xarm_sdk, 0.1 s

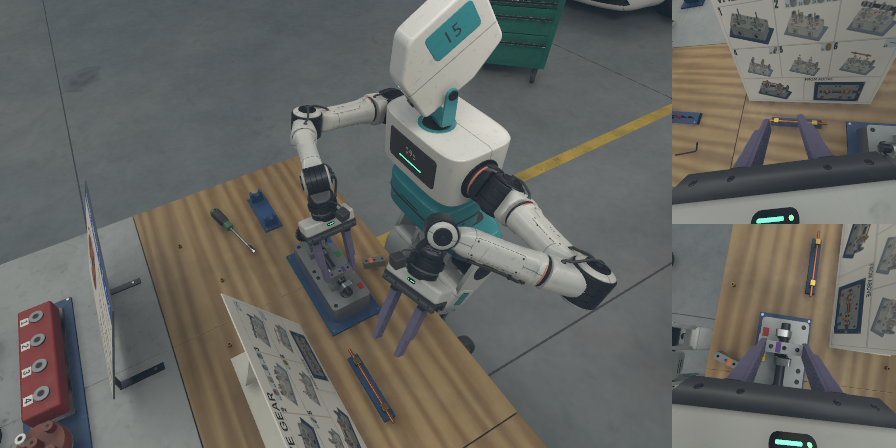R 463 147 129, 0 34 -94, 100 -2 0, 64. L 485 399 192, 54 19 -82, 21 -97 -10, 50. Base. Camera 760 743 1025, -30 -61 -73, -87 49 -5
right.set_servo_cartesian([463.2, 147.2, 129.0, -179.9, -19.8, 89.0])
right.set_gripper_position(424)
left.set_servo_cartesian([484.9, 399.3, 192.2, -173.4, -34.2, 8.2])
left.set_gripper_position(331)
base.move(0.0, 0.0, 0.0)

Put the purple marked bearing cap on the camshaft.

right.set_servo_cartesian([463.2, 147.2, 119.0, -180.0, -19.9, 89.0])
right.set_gripper_position(357)
left.set_servo_cartesian([484.9, 399.2, 192.3, -173.4, -34.2, 8.2])
